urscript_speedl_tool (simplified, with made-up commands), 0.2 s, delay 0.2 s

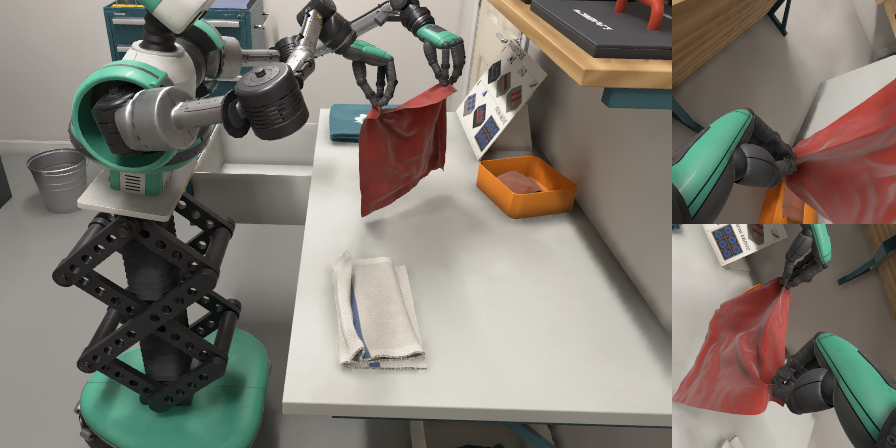R 99 413 1207, 22 94 -26, 91 -10 41, 0, tips 15 38 124, 21 51 126, 3 46 124, -13 47 122, -28 49 109. L 265 409 1351, 24 94 -26, -57 35 74, 0, tips 16 -39 125, 21 -49 125, 3 -49 126, -13 -47 122, -28 -49 109. Base. Camera 1520, 1 51 86, 100 -2 0

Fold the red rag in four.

right: speedl(in_tool([-0.092, 0.046, 0.028, -0.02, -0.15, -0.01]), a=5)
right: rq_move(255)
right: set_thumb([0.000, 0.000, 0.000])
right: set_index([0.000, 0.000, 0.000])
right: set_middle([0.000, 0.000, 0.000])
right: set_ring([0.000, 0.000, 0.000])
right: set_little([0.000, 0.000, 0.000])
left: speedl(in_tool([-0.022, -0.094, 0.044, 0.12, -0.03, -0.04]), a=5)
left: rq_move(255)
left: set_thumb([0.000, 0.000, 0.000])
left: set_index([0.000, 0.000, 0.000])
left: set_middle([0.000, 0.000, 0.000])
left: set_ring([0.000, 0.000, 0.000])
left: set_little([0.000, 0.000, 0.000])
set_base([0.000, 0.000, 0.00])
